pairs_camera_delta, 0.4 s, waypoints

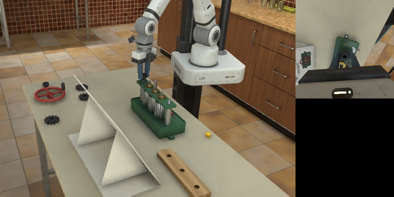R -18 -103 1492, -3 89 46, 68 -32 66, 31. Base. Camera 776, 4 -88 -47

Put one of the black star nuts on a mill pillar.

position x=+0 y=+4 z=+2 rotation rx=+0.1 ry=+0.6 rz=+0.5 grip=-31 | base forward=+0 left=+0 turn_left=+0.0
